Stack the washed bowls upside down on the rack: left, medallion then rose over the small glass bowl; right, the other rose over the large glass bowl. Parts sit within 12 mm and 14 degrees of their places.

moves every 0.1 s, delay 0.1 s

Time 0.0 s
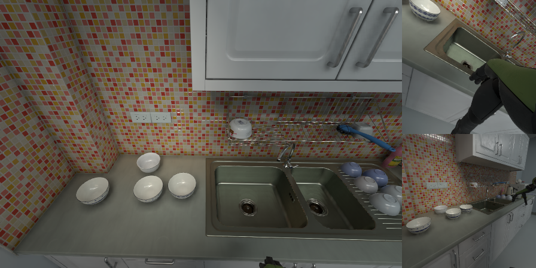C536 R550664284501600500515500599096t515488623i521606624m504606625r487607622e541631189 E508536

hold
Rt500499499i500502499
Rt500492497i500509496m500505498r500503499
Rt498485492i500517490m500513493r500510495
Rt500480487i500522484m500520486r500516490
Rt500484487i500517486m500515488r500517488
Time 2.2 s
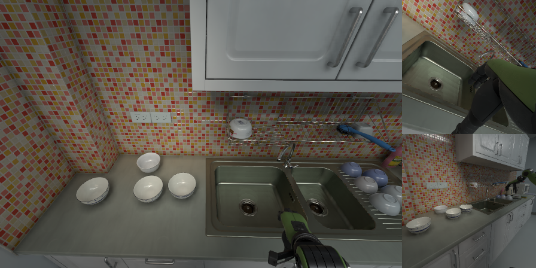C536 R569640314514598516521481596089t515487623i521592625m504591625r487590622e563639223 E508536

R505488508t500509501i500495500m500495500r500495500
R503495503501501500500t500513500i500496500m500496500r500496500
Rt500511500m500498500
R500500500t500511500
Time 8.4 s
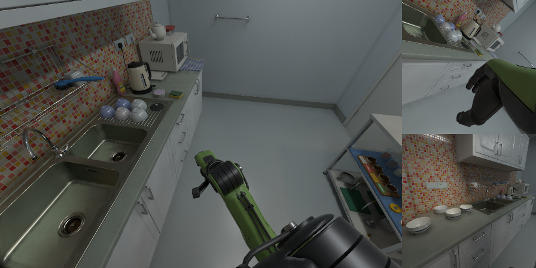C543 R504632344501597524462478590050t515514625i521579625m504579625r488580622e553636269 E471543

B531500501
B543500501
B546500500
B539500500
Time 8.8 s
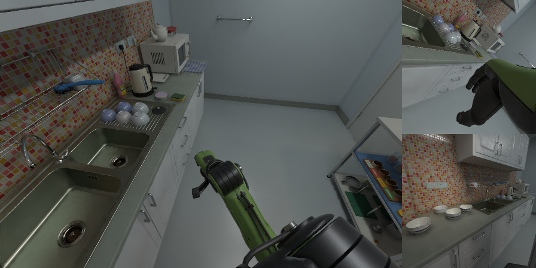C543 R504632344501597524462478590050t515514625i521579625m504579625r488580622e555636266 E471543

B525500500
B509500501
B501500505
R501498497 B499500513
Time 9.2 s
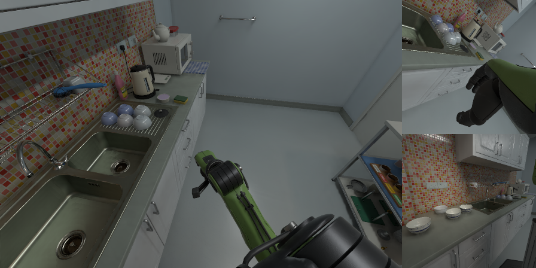C543 R504632343501597524462478590050t515514625i521579625m504579625r488580622e554636269 E471543

B500500522
B500500530
R498500501 B500500536
B500500543
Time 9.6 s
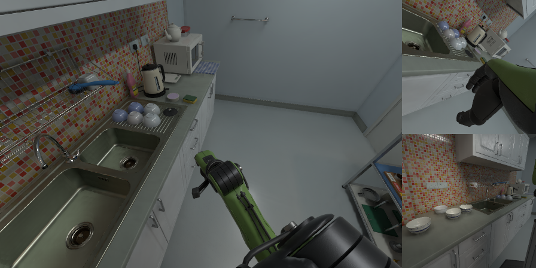C543 R504632343501597524462478590050t515514625i521579625m504579625r488580622e554636268 E471543

B500500550
B500500556
B500500562
R499500500500499500500 B500500567
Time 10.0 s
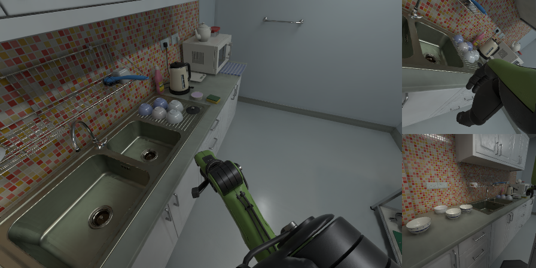C543 R504632344500597524462478590050t515514625i521579625m504579625r488580622e554636268 E471543

B500500572
B500500576
R500500500500500500500 B500500578
B500500581
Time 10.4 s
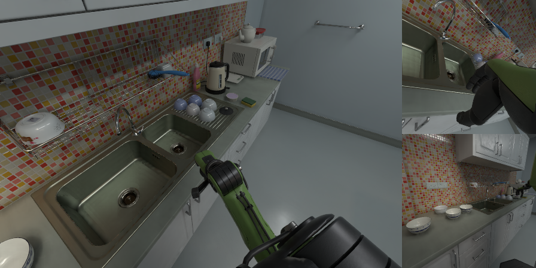C543 R504632344500597524462478590050t515514625i521579625m504579625r488580622e554636268 E471543

R499500500 B500500583
B500500585
B500500584
B500500585
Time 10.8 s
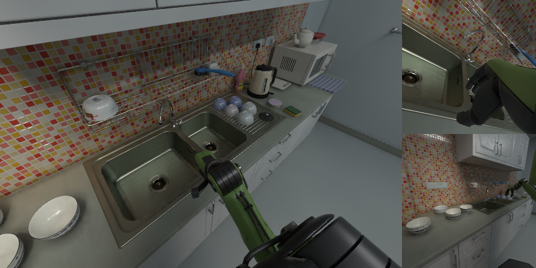C543 R504632344500597524462478590050t515514625i521579625m504579625r488580622e554636267 E471543

B500500584
B500500582
B500500578
B500500575
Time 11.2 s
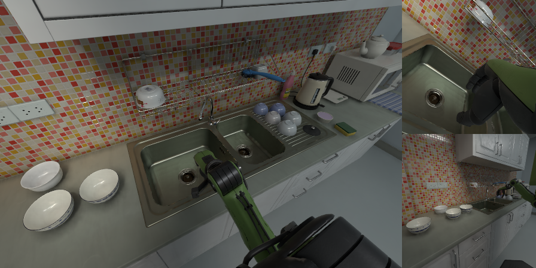C543 R504632344500597524462478590050t515514625i521579625m504579625r488580622e554636267 E471543

B500500571
B500500567
R501500500 B500500561
B500500556
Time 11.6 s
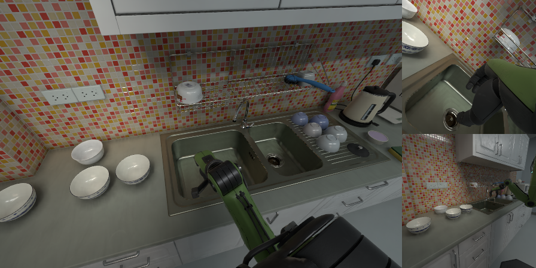C543 R504632344501597524462478590050t515514625i521579625m504579625r488580622e554636268 E471543

B500500549
B500500543
B500500535
B500500528
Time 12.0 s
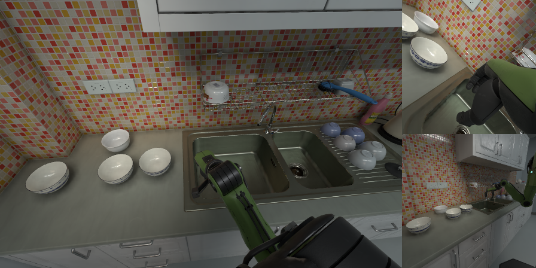C543 R504632344501597524462478590050t515514625i521579625m504579625r488580622e554636268 E471543

B500500520
B500500513
R501500500
hold
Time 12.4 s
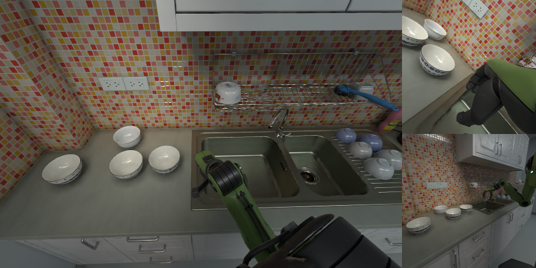C543 R504632344501597524462478590050t515514625i521579625m504579625r488580622e553636269 E471543

hold
hold
hold
R494504505500499501500
R487508511500499502500
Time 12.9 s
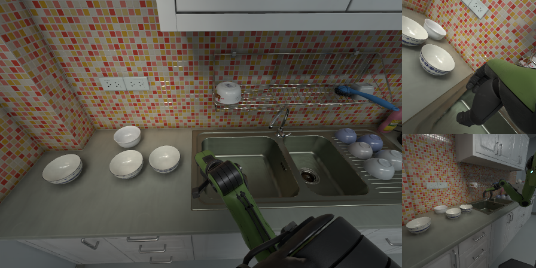C543 R504632344501597524462478590050t515514625i521579625m504579625r488580622e553636269 E471543

R478512517500498503500
R471516521500497505500
R465518523501496505500
R462518522501496505500
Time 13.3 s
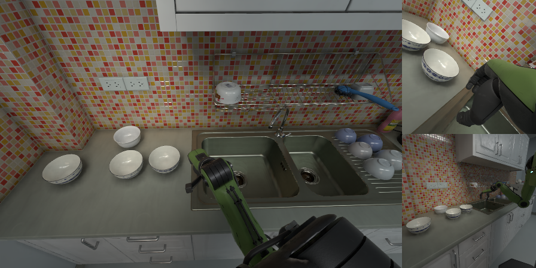C543 R495637350495597524460476589050t515514625i521579625m504579625r488580622e545638270 E471543

R461517519501496506500
R461516516501496506500
R464514512501496505500
R469511509501496504500
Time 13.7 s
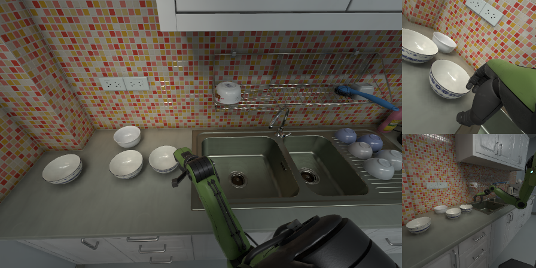C543 R479645359487596524457472586050t515514625i521579625m504579625r488580622e531637271 E471543

R476507505501497503500
R483505503501498502500
R490502501
R496500500500500501500
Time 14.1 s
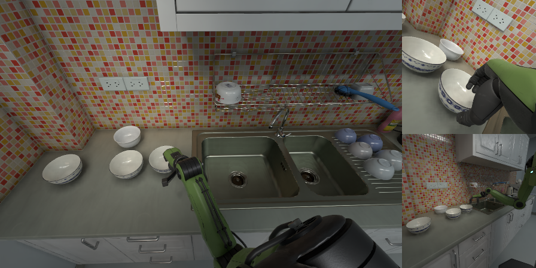C543 R468648362482595525454469584050t515514625i521579625m504579625r488580622e523637271 E471543

hold
R500500500
R500501500t500504500i500496500m500496500r500496500
R500505501t500505500i500495500m500495500r500495500
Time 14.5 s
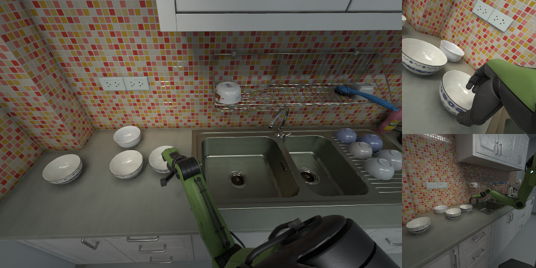C543 R467648362481595525455469584050t515514625i521579625m504579625r488580622e522636271 E471543

R499509502t500505500i500495500m500495500r500495500
R498515503t500505500i500495500m500495500r500495500
R498520504t500505500i500495500m500495500r500495500
R498520504t499505500i500495500m500495500r500495500
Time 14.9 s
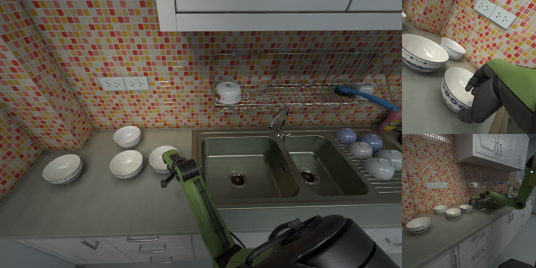C543 R466653363481595525455469584037t516520625i521572625m504573625r488573622e522636271 E471543

R499517503t499505500i500495500m500495500r500495500
R499514502t500505500i500495500m500495500r500494500
R500510501500500500500t500505500i500495500m500495500r500494500
R500505500t500506500i500495500m500495500r500494500
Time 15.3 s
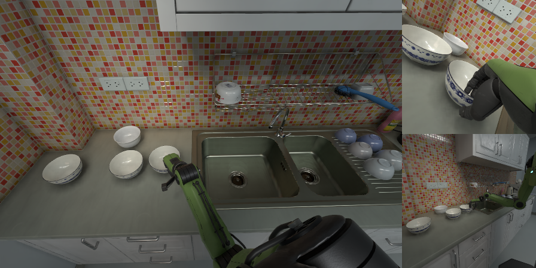C543 R466661364481595525455469584025t515526625i521566625m504566625r488566622e523637271 E471543

Rt500506500i500495500m500495500r500494500
Rt500506500i500495500m500495500r500494500
R500500500t500506500i500495500m500495500r500499500
Rt500506500i500495500m500495500
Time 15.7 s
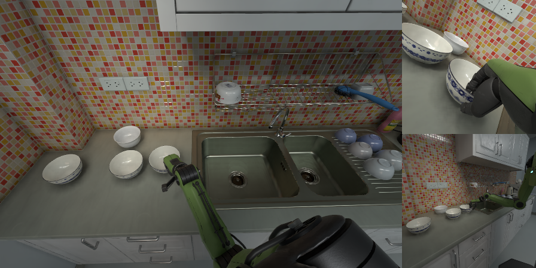C543 R466661364481595525455469584012t515533625i521560625m504560625r487561622e523637271 E471543

Rt500506500i500495500m500495500
Rt500506500m500495500
Rt500503499i500498499m500499499r500499499
Rt501511495i500493497m500497498r500498499
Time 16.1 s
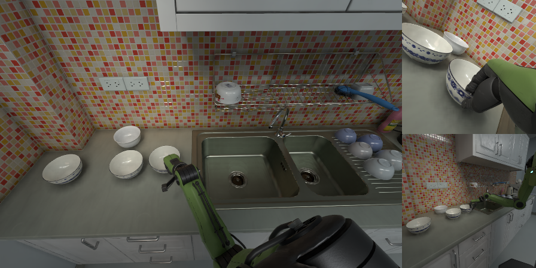C543 R466661364481595525455469584001t515539625i521556626m504556626r487561622e523637271 E471543

Rt503524489i499486494m500493496r500496499
Rt505534481i499479490m501489495r501495498
Rm501489495
R500498500r501495498
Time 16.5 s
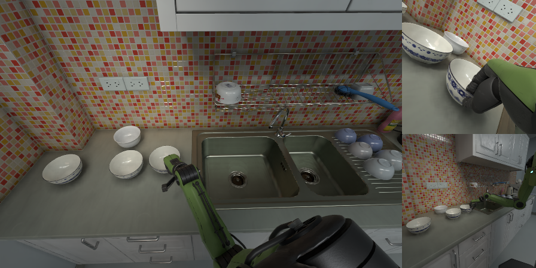C543 R466661364481595525455469584000t515542623i519555625m504555625r488559621e523637271 E471543

R501490499i501479490r500496499
R502480497r500497499
R504472495t504532482
R505469494502499499500
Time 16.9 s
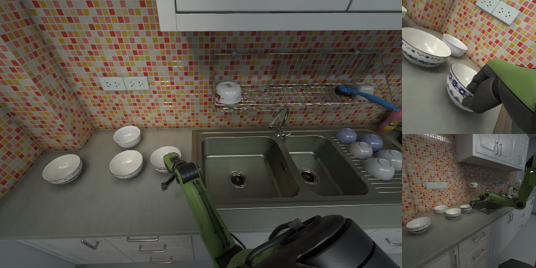C543 R466656363481595524455469584000t516543623i520556625m505555625r488558621e523637270 E471543

R507474496506497496500
R509483500509494494500
R510494503511494492500t502530483i499476488m500490494r500497499
R510499504513493491500
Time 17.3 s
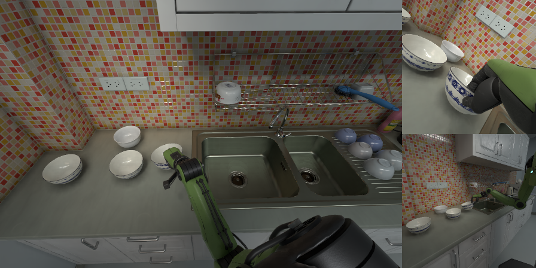C543 R470647363486594532448466578000t516543623i520557626m505555625r488558621e524637270 E471543

R510502504513493490500
R510501504513493490500
R510501504514493490500
R510501504515493489500
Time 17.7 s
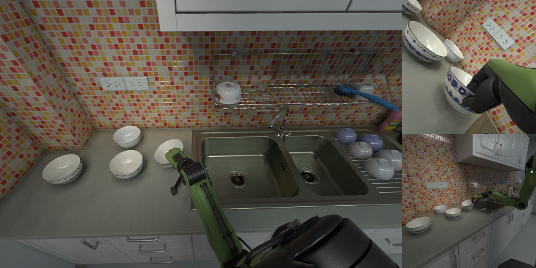C543 R474648365495588548435461565000t516543623i521556626m504555625r488559621e528638268 E471543

R511500504515493489500t502530484r500495498
R511500503514494489500
R511499503514494489500
R510499503514494488500
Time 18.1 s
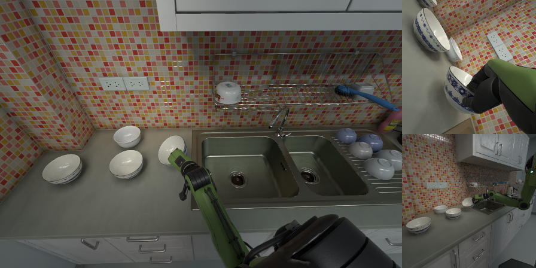C543 R479648367504576565422461550000t516543623i521556626m504555625r487559621e532638265 E471543

R510498502514494488500
R510497502515495489500
R511496501515495489500
R510496501514495488500
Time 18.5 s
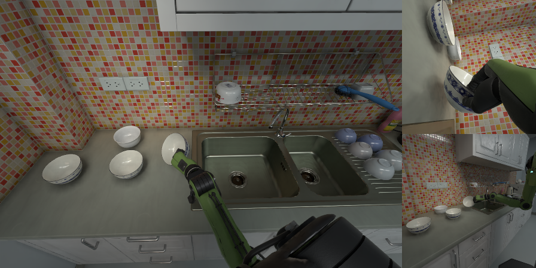C543 R484647369510560580412467536000t516543623i521556625m504555625r487559621e537639262 E471543

R510496500514496488500
R510495500514496488500
R509495499515496488500t501529484i498478489m501489494r501493497
R509494499515496488500
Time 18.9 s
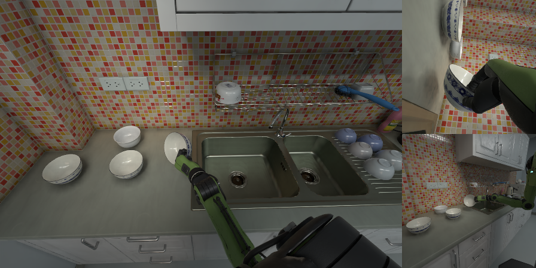C543 R488644370514541590405479524000t516543623i521556625m504555625r487560622e541639260 E471543

R509494499514497488500
R508494498514497488500
R508493497515497488500t501531484i497480490
R508493496515497488500
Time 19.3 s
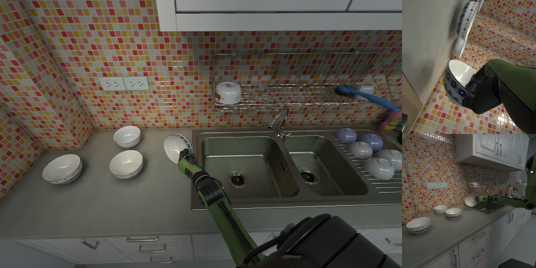C543 R492641369514518597402493516000t516542623i523554625m504555625r488560622e546638257 E471543

R507492496515498488500
R507493496514498488500
R507492495514498488500
R506491494515499488500t503533483i499483492
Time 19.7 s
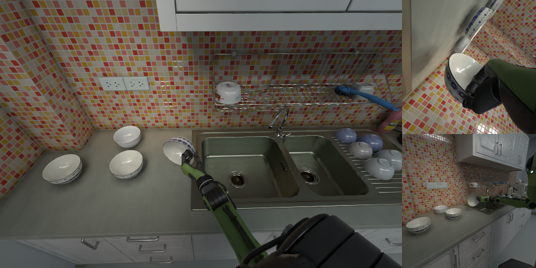C543 R495637368512495599401508513000t514540624i520552624m504555625r488560622e550638255 E471543

R506491493515499489500
R506492492515499489500
R505492491515500489500t504534482i497485492
R505491491515500489500
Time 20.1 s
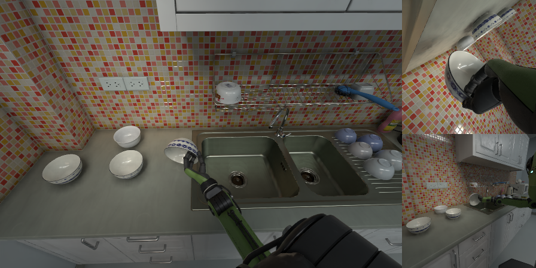C543 R498633364507472596404523514000t515540624i523552624m504555625r488560622e555637252 E471543

R505490490515500489500
R506491490516500489500i493489495m501490495
R505490489516501489500
R505491488515501489500t505536481i493488494
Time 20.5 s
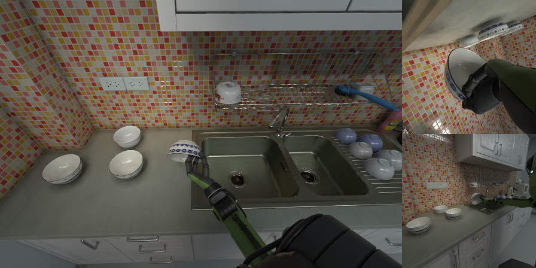C543 R501628360500451587409536520000t514539624i525551624m505555625r488560622e559636250 E471543

R505490487516501489500i495485493
R506490486516501490500
R505491486516502490500
R505491485516502490500t508535482
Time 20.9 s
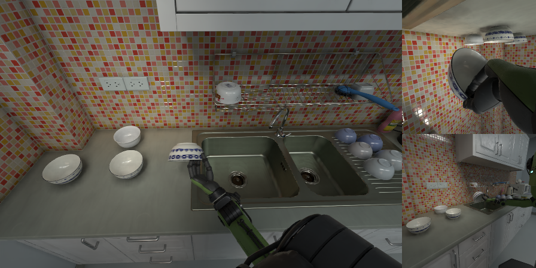C543 R503624354491433574416545531000t513540624i519553624m505555625r488558621e563634247 E471543

R505491484516502490500
R505490484516502491500
R505491483516503491500
R505492483516503491500
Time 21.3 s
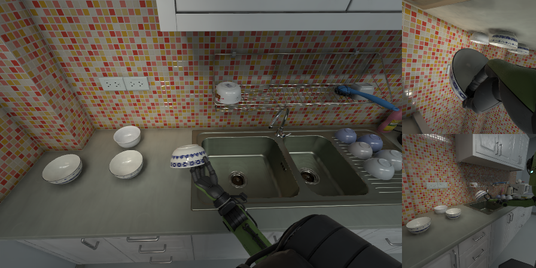C543 R505620346482420557425549544000t514540624i520553625m505554625r488556620e567632245 E471543

R505492484515502493500
R504493486513502494500
R503495489510502496500
R502496492507501497500
